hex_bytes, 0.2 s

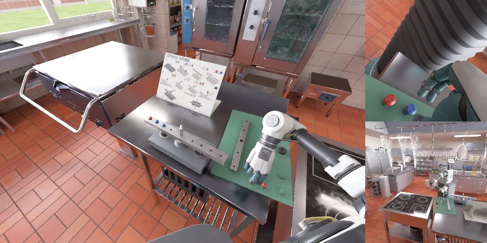R 283 557 276, -1 100 0, -52 0 -85, 25, tips 15 27 125, 24 66 125, 6 67 125, -10 40 66, -21 39 60. Base. Head -17 44. Camera 622, 0 69 72, 100 0 0

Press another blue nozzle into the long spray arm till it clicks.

8047FA83580580B800BEA800800800800800800800800800800800800800800800800800800800800
